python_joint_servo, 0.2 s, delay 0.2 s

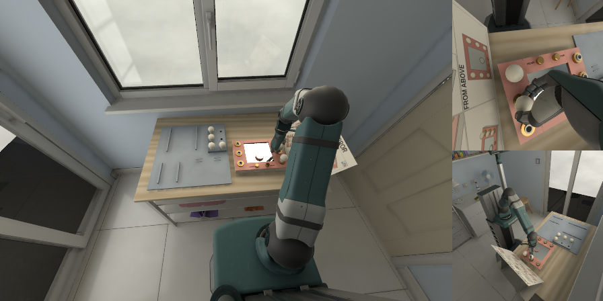R joints 18 37 99 44 -139, 545 -195 848, 30 -51 -80, -42 69 -60, 33, tips 15 24 124, 24 71 125, 7 73 125. Torso joints 583. Base. Head -5 52. Camera 15 166 1528, 61 -6 -79, -9 -100 0
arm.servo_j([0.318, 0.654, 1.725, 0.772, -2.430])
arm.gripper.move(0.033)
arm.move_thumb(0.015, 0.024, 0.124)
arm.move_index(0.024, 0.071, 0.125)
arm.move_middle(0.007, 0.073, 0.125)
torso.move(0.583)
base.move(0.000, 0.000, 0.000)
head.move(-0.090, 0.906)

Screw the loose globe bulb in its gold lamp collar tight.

arm.servo_j([0.319, 0.730, 1.583, 0.825, -1.531])
arm.gripper.move(0.018)
arm.move_thumb(0.017, 0.040, 0.120)
arm.move_index(0.023, 0.062, 0.123)
arm.move_middle(0.006, 0.063, 0.122)
